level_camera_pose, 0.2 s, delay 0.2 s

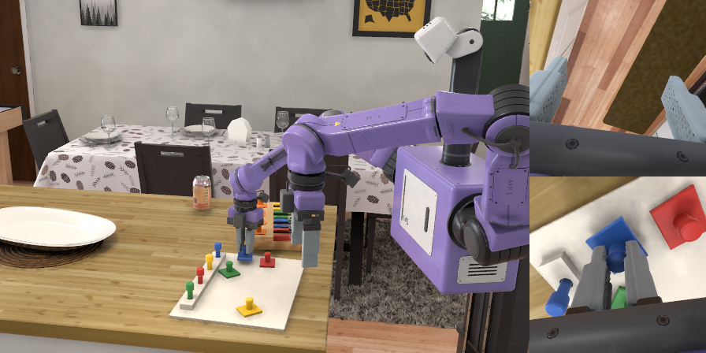R -45 705 1602, 0 100 0, 90 0 -44, 18. L 81 453 1030, 0 100 0, 13 0 -99, 94. Base. Camera 757, 1 29 96, 100 -2 0
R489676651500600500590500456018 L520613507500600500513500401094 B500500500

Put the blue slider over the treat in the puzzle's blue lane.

R492663655500600500584500445000
